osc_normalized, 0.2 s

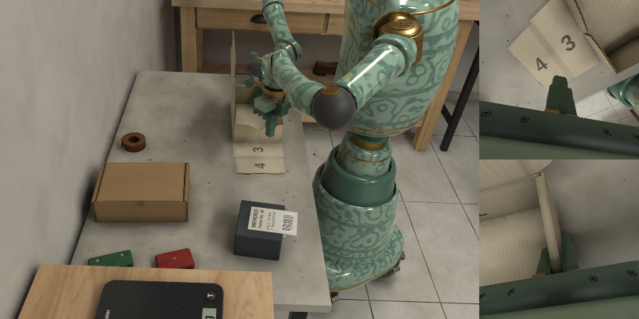R 414 -77 22, 52 3 -86, 6 -100 1, 9. L 366 224 100, 1 3 -100, -73 -68 -3, 0. Base. Camera 475 1361 911, -2 -78 -63, -100 -1 5

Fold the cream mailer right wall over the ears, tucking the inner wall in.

[0.000, 0.000, 0.000, 0.000, 0.000, 0.000, 0.89, 0.012, 0.151, -0.069, 0.048, -0.032, 0.369, 1.00, 0.000, 0.000, 0.000]
